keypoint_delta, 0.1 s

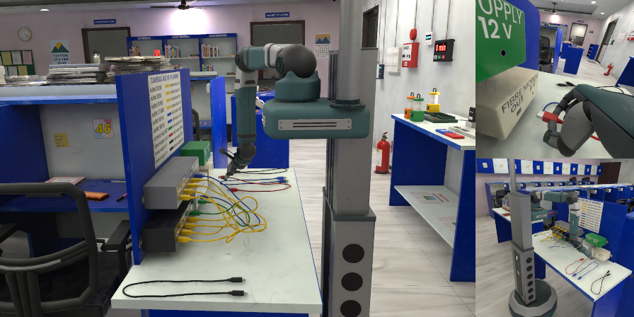R -70 510 1666, -52 84 15, 22 -3 97, 4, tips 18 33 107, 18 58 109, 6 45 63. Base. Camera 546, -1 24 97, 100 3 0

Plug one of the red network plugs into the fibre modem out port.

R483498498501500501498500493t502517490i504482488m500500500 B500500500
